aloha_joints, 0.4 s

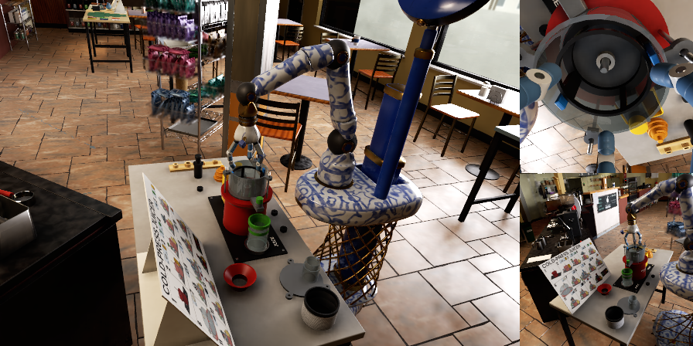R joints 6 11 6 108 -1 65 59, 442 0 278, -7 0 -100, 52 -85 -4, 86, tips 0 -51 147, 44 25 147, -44 25 147. Torso joints 490. Base. Camera 834 1052 878, -34 -80 -50, -94 34 9
[0.103, 0.189, 0.113, 1.891, -0.019, 1.130, 1.038, 0.61, 0.000, -0.051, 0.147, 0.044, 0.025, 0.147, -0.044, 0.025, 0.147, 0.490, 0.000, 0.000, 0.000]

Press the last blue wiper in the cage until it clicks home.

[0.102, 0.199, 0.111, 1.906, -0.020, 1.106, 1.043, 0.61, 0.000, -0.052, 0.147, 0.044, 0.025, 0.147, -0.045, 0.025, 0.147, 0.490, 0.000, 0.000, 0.000]
